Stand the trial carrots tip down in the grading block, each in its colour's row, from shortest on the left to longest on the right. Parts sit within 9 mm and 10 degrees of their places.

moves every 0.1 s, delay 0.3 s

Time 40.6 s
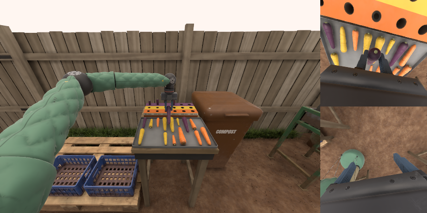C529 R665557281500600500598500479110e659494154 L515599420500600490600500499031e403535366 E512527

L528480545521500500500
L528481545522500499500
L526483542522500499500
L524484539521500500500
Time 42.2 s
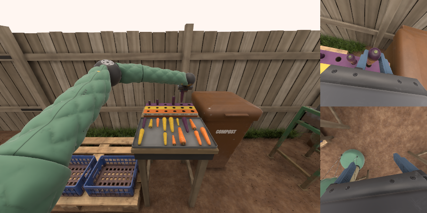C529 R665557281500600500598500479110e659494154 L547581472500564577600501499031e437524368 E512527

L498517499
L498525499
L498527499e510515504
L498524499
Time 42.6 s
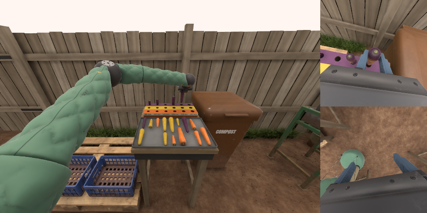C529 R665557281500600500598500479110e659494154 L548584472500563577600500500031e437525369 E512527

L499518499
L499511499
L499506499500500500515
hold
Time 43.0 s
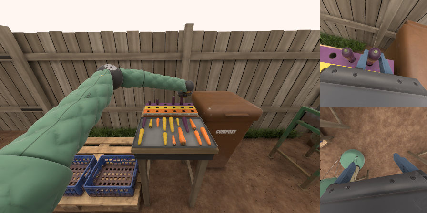C529 R665557281500600500598500479110e659494154 L547594472500563577600500500031e438529370 E512527

hold
hold
hold
hold
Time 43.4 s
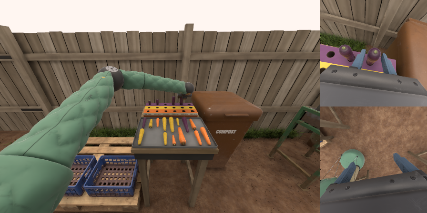C529 R665557281500600500598500479110e659494154 L547597472500563577600500500046e439531370 E512527

L497489490498500500500
L494480481496500500500
L490478476490500500500
L486487476483500500500
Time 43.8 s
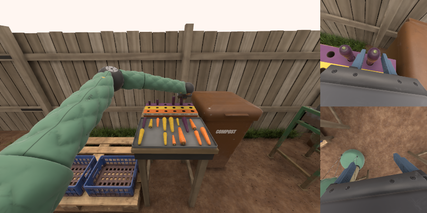C529 R665557281500600500598500479110e659494154 L547597472500563577600500500046e439531370 E512527

L481494476479500500500
L476498477479500500500
L471501476479500500500
L464503474479500500500
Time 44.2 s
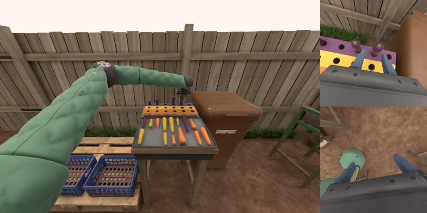C529 R665557281500600500598500479110e659494154 L543591462500576565600500500046e433526369 E512527

L458506472478500500500
L454509471479500500495
L450512470479500500500
L446515470479500500500
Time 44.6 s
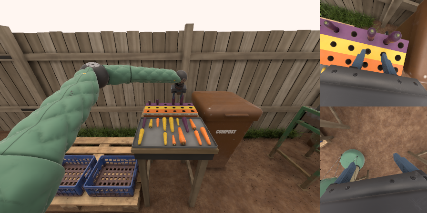C529 R665557281500600500598500479110e659494154 L531592452500591541600500500046e422527368 E512527

L446516471479500500495e466515495
L446516472480500501500
L445517472481500501500
L445518473481499501500
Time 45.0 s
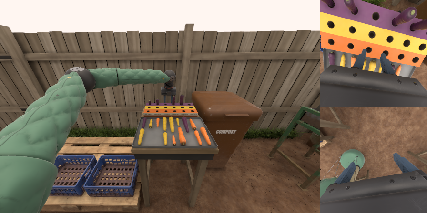C529 R665557281500600500598500479110e659494154 L512597441501599513600499500038e406532366 E512527

L445519473480499500500
L447518474479500500500e475519493
L451517477479500500500
L457514480480500501500
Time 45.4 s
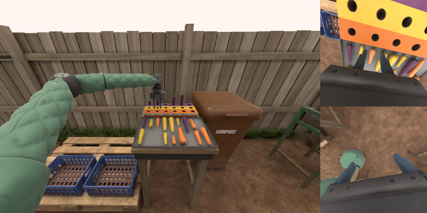C529 R665557281500600500598500479110e659495154 L490604430500599487600500500038e390537362 E512527

L468510484483500501500
L480506489487500500500
L489502494492500500500
hold
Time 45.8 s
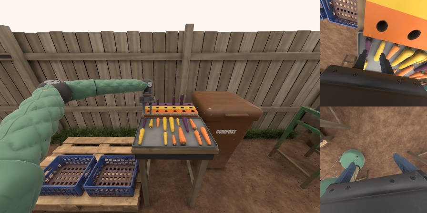C529 R666557281500600500598500479110e660495154 L472610421500592460600500500038e379544358 E512527

hold
hold
hold
hold
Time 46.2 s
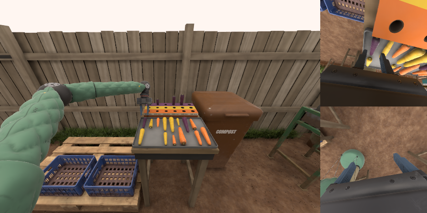C529 R666557281500600500598500479110e660495154 L468612419500587451600500500038e378547358 E512527

L499499500
hold
L499499500
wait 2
L498510499
L498521499e506508504
L498527499e506511504
L500522500
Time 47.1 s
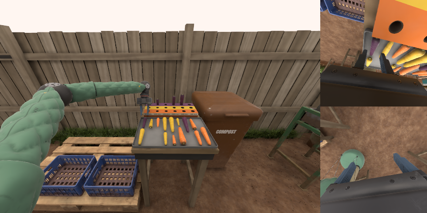C529 R666557281500600500598500479110e660495154 L468612419500587451600500500038e378547358 E512527

L499517499501501500500
L499510499
L499505499
L499501499
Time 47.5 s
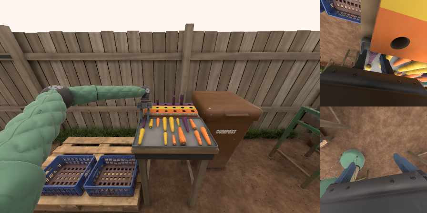C529 R666557281500600500598500479110e660495154 L468622419500587451600500500038e379550359 E512527

hold
L499498499500500500495
hold
hold
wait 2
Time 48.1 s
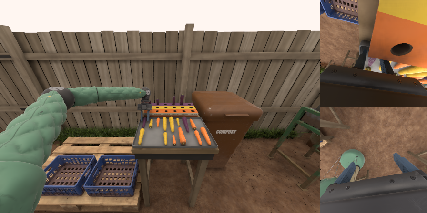C529 R666557281500600500598500479110e660495154 L468624419499588452600500499038e379552359 E512527

hold
hold
L499499500500499500495
hold
L499499499500500499495
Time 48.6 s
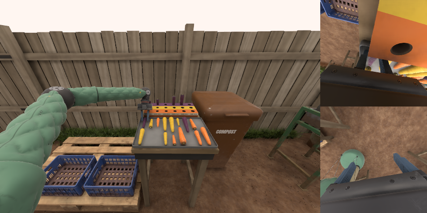C529 R666557281500600500598500479110e660495154 L468624419499588452600500499033e379552359 E512527

hold
L499499499500500500495
hold
L499499499500500500495
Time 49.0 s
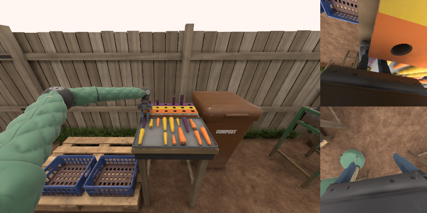C529 R666557281500600500598500479110e660495154 L468624419500588452600500499025e379552359 E512527

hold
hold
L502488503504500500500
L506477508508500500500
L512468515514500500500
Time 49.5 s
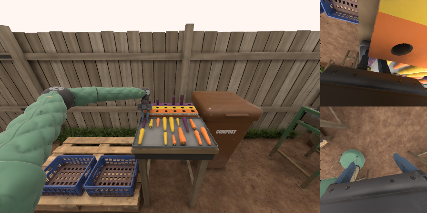C529 R666557281500600500598500479110e660495154 L468624419500588452600500499025e379552359 E512527

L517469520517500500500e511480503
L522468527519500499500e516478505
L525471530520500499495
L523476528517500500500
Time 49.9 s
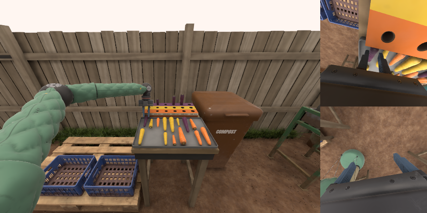C529 R666557281500600500598500479110e660495154 L472616423500593464600500499026e379548359 E512527

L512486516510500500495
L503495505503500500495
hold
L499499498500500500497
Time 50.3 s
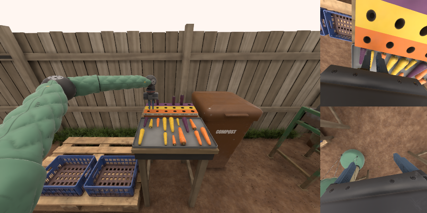C529 R666557281500600500598500479110e659495154 L481605435499599488600501499015e384540360 E512527

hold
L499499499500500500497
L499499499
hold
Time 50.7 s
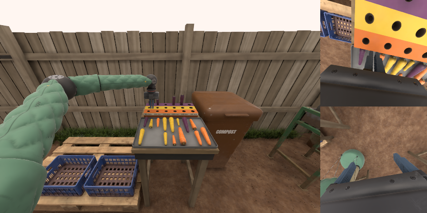C529 R665557281500600500598500479110e660495154 L481605435499599489600500499006e385539360 E512527

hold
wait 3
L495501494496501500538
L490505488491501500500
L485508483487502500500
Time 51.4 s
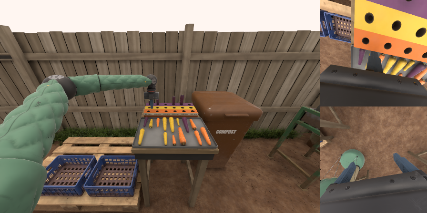C529 R665557281500600500598500479110e659495154 L481605435499599488600501499000e385539360 E512527

L483509481484502500500
L482508480482503500500
L483508481482503500500
L487506484486502501500
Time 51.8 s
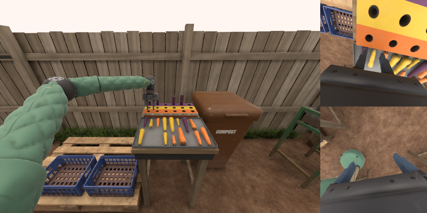C529 R665557281500600500598500479110e659495154 L478608431499598478600501498038e383542360 E512527

L490504488490501501500
L494501493
hold
hold
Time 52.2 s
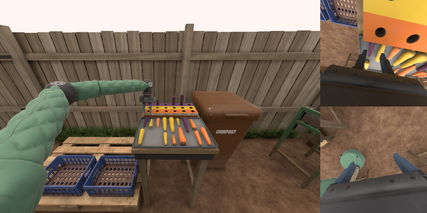C529 R666557281500600500598500479110e660495154 L472611424497590456600500494038e383546360 E512527

L499499499
hold
hold
L498499499
hold
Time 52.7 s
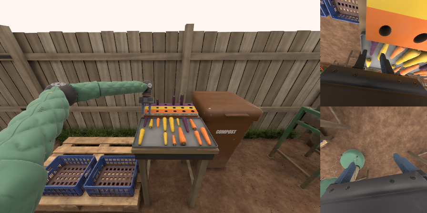C529 R666557281500600500598500479110e660495154 L471612422497588452600500494038e383547360 E512527

L498499499
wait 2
L499510500499500500500e508504504
L499521500
L499527499499501500500
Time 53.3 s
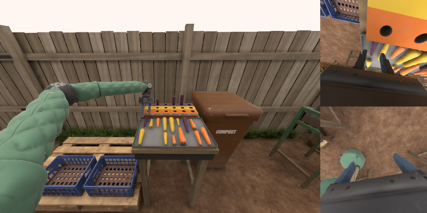C529 R666557281500600500598500479110e660495154 L471612422497588452600500494038e382548360 E512527

L500523499
L499517499
L499511499
hold
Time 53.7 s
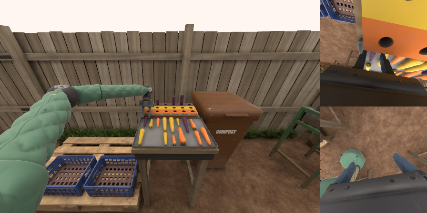C529 R666557281500600500598500479110e660495154 L471620422496587451600500493038e383550361 E512527

hold
hold
L499499499500500499495
hold
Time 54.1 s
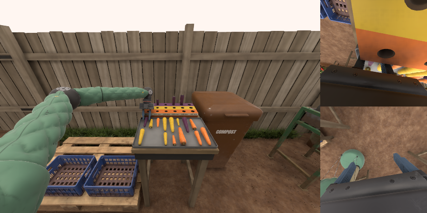C529 R666557281500600500598500479110e660495154 L471625422496587451600500493038e384553361 E512527

hold
L499499500500500500495
hold
L499499499500500500495
hold
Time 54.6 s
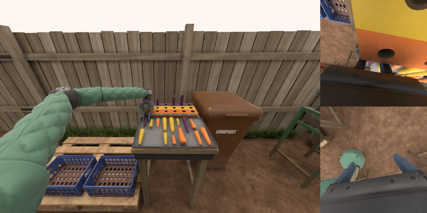C529 R666557281500600500598500479110e660495154 L471625422497587451600499493033e383553361 E512527

L499499499500500500495
hold
L499499499500500500495
hold
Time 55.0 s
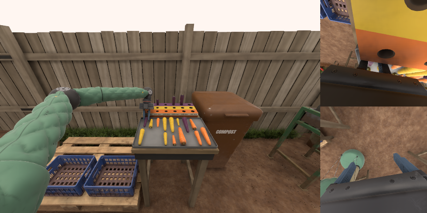C529 R666557281500600500598500479110e660495154 L471625422497587451600500493025e384553361 E512527

hold
L500486501503500500500
L502473504507500499500e501484499
L506463508513500499500
L508464511517500499500
L511467516519500499500
L513471519519500498500
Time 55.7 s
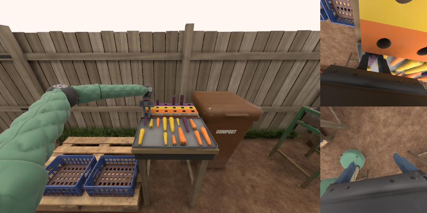C529 R666557281500600500598500479110e660494153 L472618423497590457600500493025e383550360 E512527

L517475522519500498500
L519476524520500498500
L521479524520500499500
L521479526520500498500e514487504
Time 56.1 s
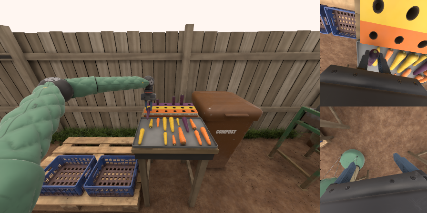C529 R666557281500600500598500479110e660495154 L477605431499598482600500493025e381541359 E512527

L522482527520500498500
L523484528520500498500
L524486528520500499500
L523487528520500499500
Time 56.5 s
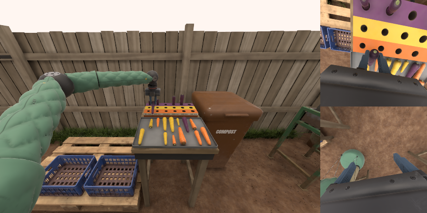C529 R666557281500600500598500479110e659495154 L485597441501600509600500493025e384536359 E512527

L523489527520500498500
L522490526520500498500
L521491525520500498500e519498507
L520492524520500499500
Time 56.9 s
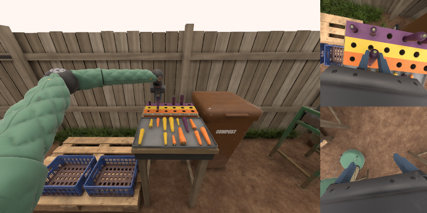C529 R665557281500600500598500479110e659495154 L495592453502593536600501493025e389532361 E512527

L517493522520500499500
L516494519520500498500
L513494517520500498500
L510495514519500499500
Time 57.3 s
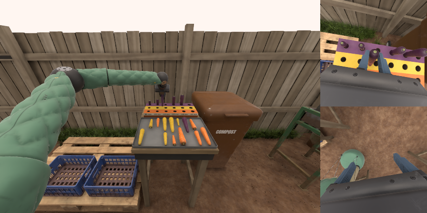C529 R665557281500600500598500479110e659495154 L505589465504578563600501493025e396531363 E512527

L507495510516500499500
L504496505512500499500
L501497502507500499500
hold
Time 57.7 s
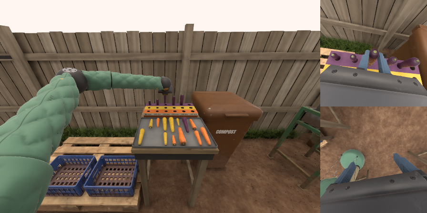C529 R665557281500600500598500479110e659495154 L510587471505561579600501493025e398532364 E512527

hold
hold
hold
hold
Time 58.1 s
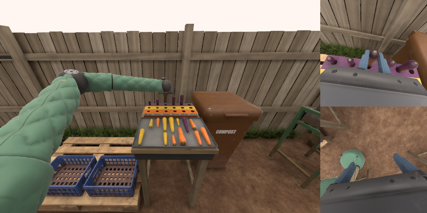C529 R665557281500600500598500479110e659495154 L511587472506554584600500493025e399534364 E512527

L499497499
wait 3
L499508499
L499518499
L498527499
L498528500e507515505
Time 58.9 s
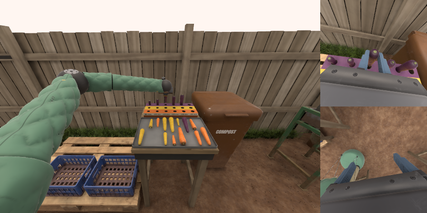C529 R665557281500600500598500479110e659495154 L511587472506554584600500493025e399534364 E512527

L499525499e508514505
L499519499e509512505
L499511499
L499505499501500499515
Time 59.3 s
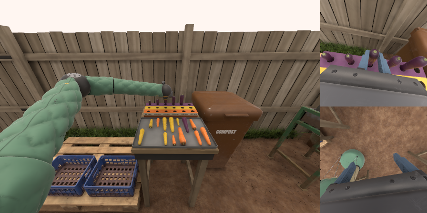C529 R665557281500600500598500479110e659495154 L510596472506554584600500493025e399538365 E512527

L499502499
L499500499500500500500
hold
hold
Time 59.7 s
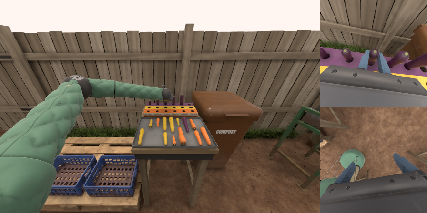C529 R665557281500600500598500479110e659494154 L511603472506553584600500493026e399541366 E512527

hold
L499497496496500500500
L499495492491500500500
L499494489485499500500
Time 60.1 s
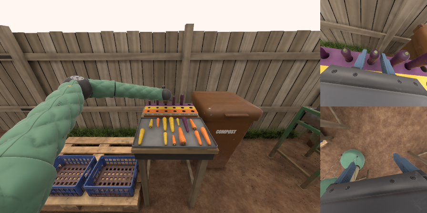C529 R665557281500600500598500479110e659494154 L511603472506554584600500493040e400541366 E512527

L501496487482499501500
L504498485481499501500
L506499483481499501500
L507500480481499501500
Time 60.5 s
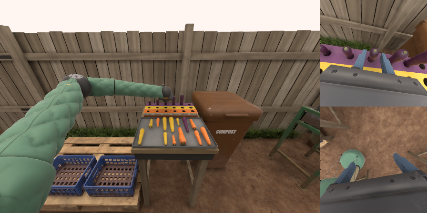C529 R665557281500600500598500479110e659494154 L511602469505563578600500494040e400538366 E512527

L511501476480500500500
L514502473481500500500
L516503471481499501510
L519504469481499501500
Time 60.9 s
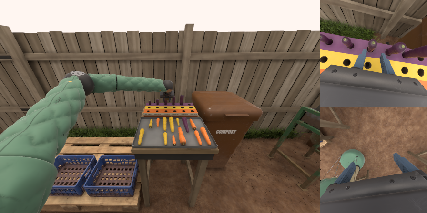C529 R665557281500600500598500479110e659494154 L513602463503581558600500495040e404536366 E512527

L522506466481500501500
L523508464481499500500e527509507
L524508462481499501500e530509507
L525508462481499501500e531512507
